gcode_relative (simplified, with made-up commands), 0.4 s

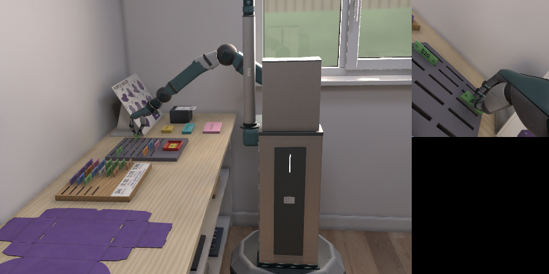R 62 732 63, 1 17 -99, 1 99 17, 0, tips 15 39 125, 24 53 126, 6 53 126. Base. Camera -1943 96 698, 94 14 -31, 13 -99 -4

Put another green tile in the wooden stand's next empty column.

G91 G1 X46.8 Y-13.8 Z27.0 A-4.0 B-3.8 C1.2 S0.0
